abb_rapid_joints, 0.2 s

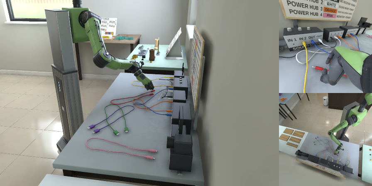R joints -29 50 108 -71 132, 340 -492 27, 42 -2 -91, -9 -100 -2, 10, tips 17 29 107, 17 65 108, 6 43 74, -10 40 66. Torso joints 763. Base. Camera -641 -1633 663, 56 72 -41, 79 -61 0
MoveAbsJ [-28.8,50.1,108.3,-71.3,132.4], vmax, fine, tool0;
g_MoveTo 9.9;
Set_thumb [17.4,29.2,106.6];
Set_index [17.4,65.0,108.1];
Set_middle [6.4,43.2,74.1];
Set_ring [-9.8,40.4,66.2];
Set_torso [762.6];
Set_base [0.0,0.0,0.0];

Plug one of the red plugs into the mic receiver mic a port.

MoveAbsJ [-26.7,48.6,106.6,-71.2,130.6], vmax, fine, tool0;
Set_thumb [17.5,29.2,106.6];
Set_index [17.6,65.2,107.8];
Set_middle [5.7,43.4,74.0];
Set_ring [-9.8,40.1,66.9];
